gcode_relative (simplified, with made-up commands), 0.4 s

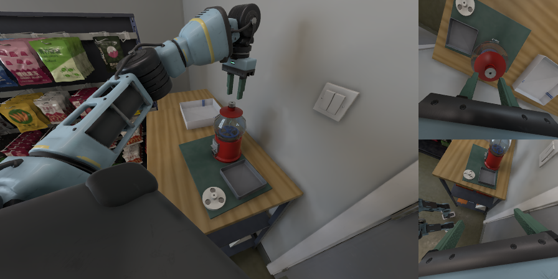R 310 -193 1215, 38 50 -78, 92 -11 38, 110. L 617 304 1165, 1 0 -100, 27 96 1, 44. Base. Head 39 40. Camera 157 53 1369, 60 48 -64, 63 -78 0

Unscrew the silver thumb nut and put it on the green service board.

T2 G91 G1 X0.1 Y4.6 Z-31.8 A0.0 B0.0 C-0.2 S43.8
